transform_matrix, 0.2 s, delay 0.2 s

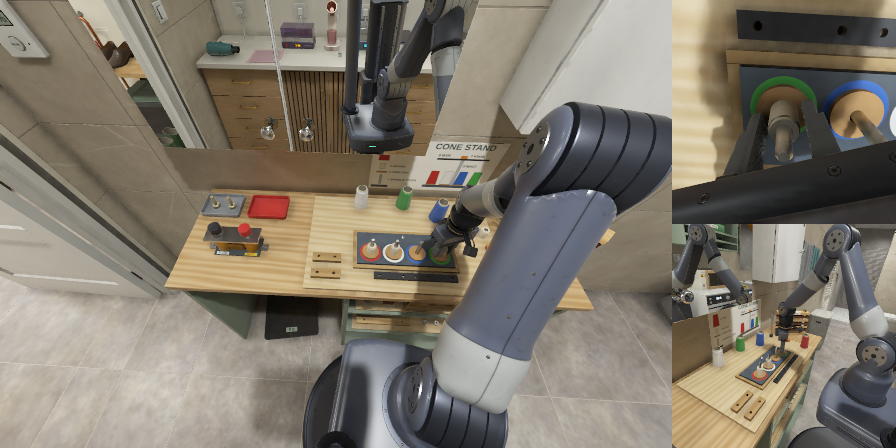R 470 -57 56, 0 0 -100, -50 87 0, 35. Base. Camera 13 170 718, 58 14 -80, 23 -97 0
matrix: -0.866 -0.501 -0.002 0.470 -0.501 0.866 0.003 -0.057 0.000 0.004 -1.000 0.056; gripper: 0.035
base: 0.000 0.000 0.000

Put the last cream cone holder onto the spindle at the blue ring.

matrix: -0.866 -0.501 -0.001 0.469 -0.501 0.866 0.004 -0.058 -0.001 0.004 -1.000 0.070; gripper: 0.036
